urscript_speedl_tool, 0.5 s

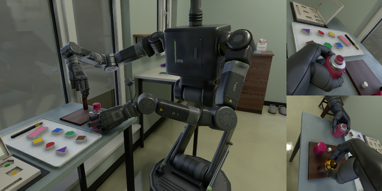R -292 280 872, 0 100 0, 51 0 -86, 21, tips 15 30 124, 24 65 125, 6 66 125, -10 40 64, -22 39 58. L -200 336 705, -71 46 54, 61 0 80, 38, tips 16 -19 124, 24 -71 125, 6 -75 124, -10 -40 64, -21 -39 58. Base. Camera 369, -1 32 95, 100 2 0

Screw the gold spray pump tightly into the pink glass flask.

speedl(in_tool([0.001, 0.000, -0.009, 0.00, 0.00, 0.00]), a=5) # right
rq_move(240) # right
set_thumb([0.000, -0.011, 0.004]) # right
set_index([0.000, 0.002, 0.002]) # right
set_middle([0.000, 0.001, 0.002]) # right
set_ring([0.000, 0.000, -0.008]) # right
set_little([0.000, 0.001, -0.005]) # right
speedl(in_tool([0.000, 0.000, 0.000, 0.00, 0.00, 0.00]), a=5) # left
rq_move(199) # left
set_thumb([-0.005, 0.010, 0.008]) # left
set_index([0.000, -0.001, 0.001]) # left
set_middle([0.001, -0.001, 0.003]) # left
set_ring([0.000, -0.003, -0.010]) # left
set_little([0.000, -0.002, -0.009]) # left
set_base([0.000, 0.000, 0.000])
